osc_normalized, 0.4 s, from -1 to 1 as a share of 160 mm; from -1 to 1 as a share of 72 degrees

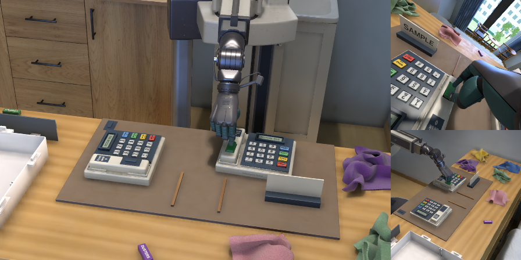R 654 -113 92, -2 12 -99, 93 -36 -6, 0, tips 15 34 122, 16 61 122, 6 36 87, -9 32 78, -18 32 71. Base. Camera 2026 -414 1025, -83 12 -54, 12 99 3

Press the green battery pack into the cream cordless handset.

[0.002, -0.011, -0.042, 0.000, 0.000, 0.000, 0.98, 0.000, 0.000, 0.000, 0.000, 0.000, 0.000, 0.000, 0.000, 0.000, 0.000, 0.000, 0.000, 0.000, 0.000, 0.000, 0.000, 0.000, 0.000]
